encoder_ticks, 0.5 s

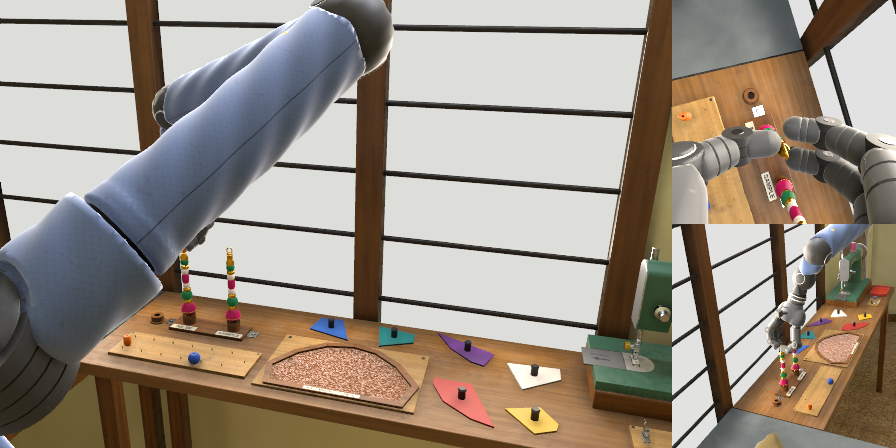R joints 127 30 -123 113 -48 8 -165, 789 -44 988, 30 25 -92, 90 -38 19, 2, tips 0 -14 159, 15 8 159, -15 12 160. Torso joints 572. Camera -345 -691 1493, 91 24 -33, 25 -97 1
3490,2386,646,3330,1500,2144,166,2,0,-14,159,15,8,159,-15,12,160,572

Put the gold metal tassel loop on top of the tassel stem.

3490,2386,646,3330,1500,2143,166,17,0,-23,159,15,19,160,-15,21,161,572
